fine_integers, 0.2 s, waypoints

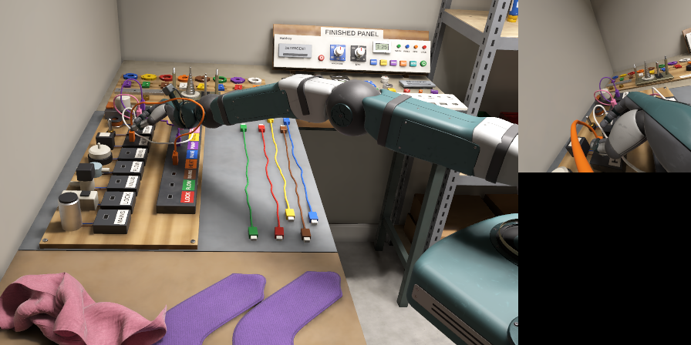R 893 332 81, 43 76 -48, 86 -50 -1, 14, tips 15 27 124, 15 67 126, 6 44 74. Base. Camera -221 712 608, 72 -49 -49, -53 -85 6
89325,33198,8075,-20287,-11578,-11853,1356,1506,2689,12445,1522,6695,12557,638,4396,7381,0,0,0

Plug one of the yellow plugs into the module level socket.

85613,27264,12075,-20244,-11636,-11810,1257,1509,2652,12448,1510,6738,12558,633,4387,7301,2,0,10
